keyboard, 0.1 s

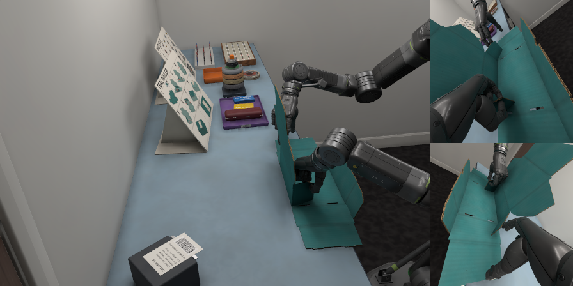R 199 664 1221, -6 99 -12, -43 -14 -89, 96, tips 15 -12 123, 23 106 124, 7 106 126, -10 40 67, -22 39 60. L 207 677 916, -12 99 -2, 32 2 -95, 0, tips 18 -37 105, 19 -51 108, 7 -46 61, -10 -42 56, -22 -42 50. Base. Camera 1617, -4 48 87, 100 8 0

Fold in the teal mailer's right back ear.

R> d10 r1 s8 i1 e2
